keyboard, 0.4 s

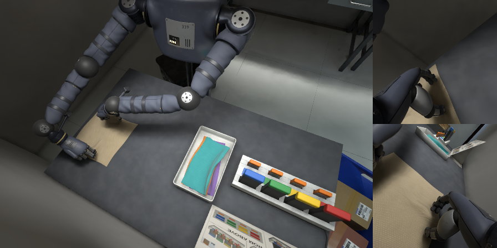R -519 876 336, 0 100 -1, 90 -1 -44, 41, tips 16 12 124, 24 67 125, 7 69 125, -10 40 65, -22 39 60. L -430 862 523, -2 100 0, 90 1 -44, 62, tips 15 -8 124, 24 -85 125, 6 -85 125, -10 -40 66, -21 -39 59. Base. Camera 891, -5 88 48, 100 6 0

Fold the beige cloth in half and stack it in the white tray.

R> x36 thumb 1 18 -4 index -1 -11 -2 middle -1 -10 -3 ring 0 0 -5 little 1 1 -5
